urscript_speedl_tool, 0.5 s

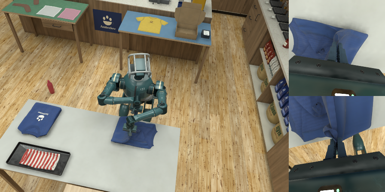R 41 1658 1226, -2 100 1, -98 -2 19, 7. L -9 1659 1013, -3 100 0, -98 -3 17, 4. Base. Camera 2618, 5 75 66, 100 -7 0

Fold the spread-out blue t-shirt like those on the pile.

speedl(in_tool([-0.001, -0.097, 0.070, -0.24, 0.00, 0.00]), a=5) # right
rq_move(240) # right
speedl(in_tool([-0.002, -0.097, 0.065, -0.24, 0.00, 0.00]), a=5) # left
rq_move(255) # left
set_base([0.000, 0.000, 0.000])
